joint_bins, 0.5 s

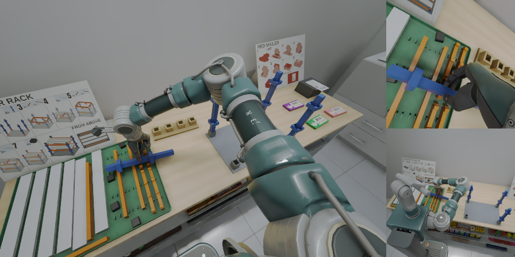R joints 95 19 -117 90 84 -64 88, 524 16 913, -44 11 -89, 87 -22 -45, 13, tips 14 33 124, 28 59 125, 9 62 126, -10 40 60, -21 39 55. Torso joints 749. Base. Head -26 48. Camera 125 -37 1468, 60 -30 -75, -44 -90 0

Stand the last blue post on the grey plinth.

142 132 132 135 139 119 125 0 129 128 128 128 128 128 128 128 128 128 129 126 128 129 126 127 128 128 128 128 128
